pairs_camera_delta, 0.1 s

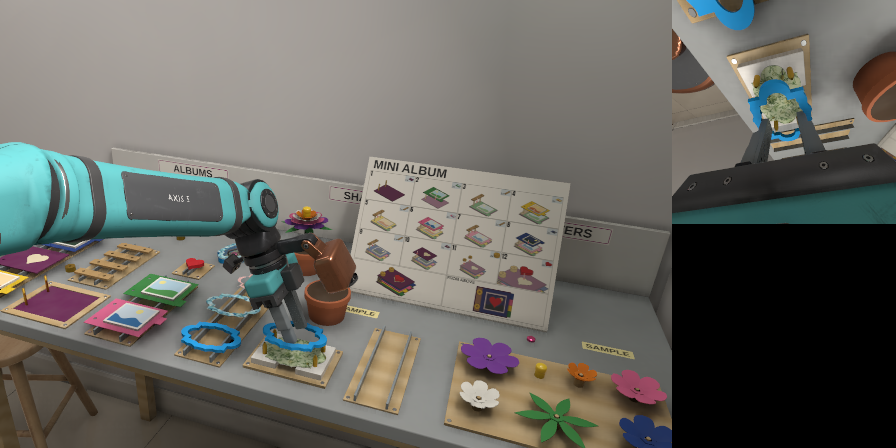R -72 179 900, 32 91 27, 31 -37 88, 36. Camera 595, 5 -92 -40

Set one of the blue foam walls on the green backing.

position x=+0 y=+2 z=+1 rotation rx=+0.0 ry=+0.0 rz=+0.1 grip=+3
